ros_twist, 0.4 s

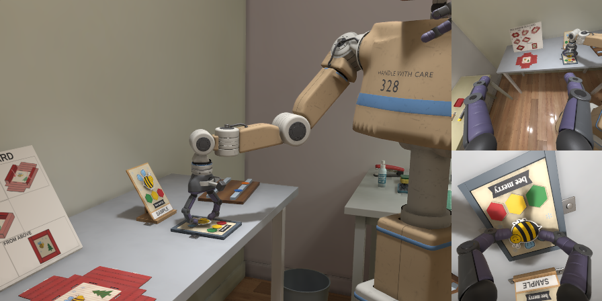R 473 -386 15, 0 -1 -100, 97 23 0, 41, tips 0 -32 130, 0 26 131. L 347 237 537, 67 -58 -46, -71 -67 -21, 126, tips 0 75 146, 0 -74 147. Base. Camera 1108 801 484, -51 -84 -19, -86 52 0

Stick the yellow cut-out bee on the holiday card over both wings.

right_twist: {linear: {x: 0.000, y: 0.000, z: -0.022}, angular: {x: 0.00, y: 0.00, z: 0.00}}
right_gripper: {position: 0.040}
right_thumb: {thumb_x: 0.000, thumb_y: 0.000, thumb_z: 0.000}
right_index: {index_x: 0.000, index_y: 0.000, index_z: 0.000}
left_twist: {linear: {x: 0.000, y: 0.000, z: 0.000}, angular: {x: 0.00, y: 0.00, z: 0.00}}
left_gripper: {position: 0.126}
left_thumb: {thumb_x: 0.000, thumb_y: 0.000, thumb_z: 0.000}
left_index: {index_x: 0.000, index_y: 0.000, index_z: 0.000}
cmd_vel: {linear: {x: 0.000, y: 0.000}, angular: {z: 0.000}}
